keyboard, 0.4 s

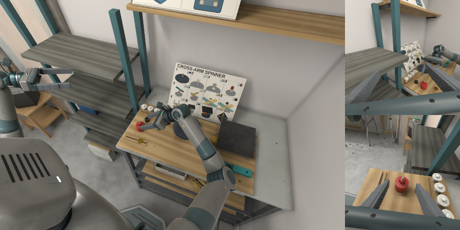R -136 751 566, -72 64 27, 35 0 94, 74. L -484 508 640, 92 20 34, 37 -13 -92, 128. Camera 851, 1 77 64, 100 -2 0

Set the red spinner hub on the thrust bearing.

R> a31 f39 w12
